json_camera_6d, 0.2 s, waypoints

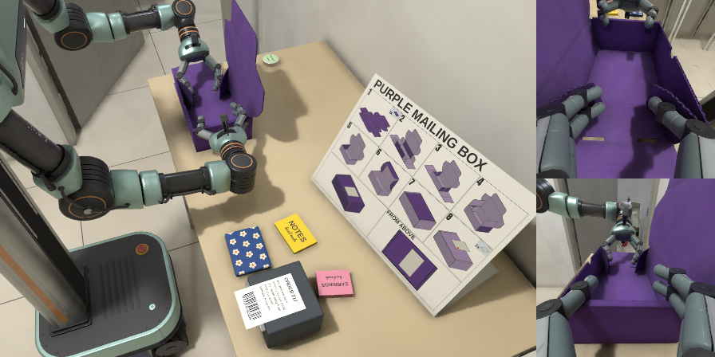R -128 -164 1110, -29 -65 70, 95 -30 11, 72, tips 0 -45 145, 12 44 147, -12 44 147. L -188 -267 1247, 28 95 -12, -95 25 -21, 58, tips 0 39 145, 12 -38 147, -12 -35 147. Base. Camera 1623, -1 -65 -76
{"right": {"position": [-0.128, -0.164, 1.110], "rotation": [-0.138, -0.696, -0.704, 0.947, -0.301, 0.112], "gripper": 0.072, "thumb": [0.000, -0.045, 0.145], "index": [0.012, 0.044, 0.147], "middle": [-0.012, 0.044, 0.147]}, "left": {"position": [-0.188, -0.267, 1.247], "rotation": [0.166, -0.173, -0.971, -0.947, 0.248, -0.206], "gripper": 0.058, "thumb": [0.000, 0.039, 0.145], "index": [0.012, -0.038, 0.147], "middle": [-0.012, -0.035, 0.147]}, "base": [0.000, 0.000, 0.000]}

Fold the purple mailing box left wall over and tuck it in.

{"right": {"position": [-0.129, -0.155, 1.120], "rotation": [-0.137, -0.698, -0.703, 0.951, -0.291, 0.104], "gripper": 0.071, "thumb": [0.000, -0.044, 0.146], "index": [0.012, 0.044, 0.147], "middle": [-0.012, 0.044, 0.146]}, "left": {"position": [-0.198, -0.295, 1.268], "rotation": [0.167, -0.173, -0.971, -0.947, 0.247, -0.207], "gripper": 0.051, "thumb": [0.000, 0.033, 0.145], "index": [0.012, -0.033, 0.147], "middle": [-0.012, -0.033, 0.147]}, "base": [0.000, 0.000, 0.000]}
